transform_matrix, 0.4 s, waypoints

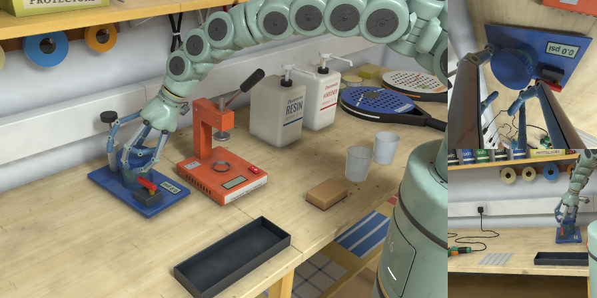R 699 -249 101, 50 4 -87, -9 100 0, 79, tips 0 -101 190, -33 11 144, 11 15 191, -10 14 192, -62 -20 192. Camera 422 599 638, 5 -87 -49, -100 -7 1
matrix: -0.862 -0.093 0.498 0.699 -0.082 0.996 0.043 -0.249 -0.500 -0.004 -0.866 0.101; gripper: 0.079; thumb: 0.000 -0.101 0.190; index: -0.033 0.011 0.144; middle: 0.011 0.015 0.191; ring: -0.010 0.014 0.192; little: -0.062 -0.020 0.192

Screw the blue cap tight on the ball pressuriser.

gripper: 0.045; thumb: 0.000 -0.076 0.192; index: -0.033 0.010 0.144; middle: -0.003 -0.005 0.186; ring: 0.004 -0.006 0.185
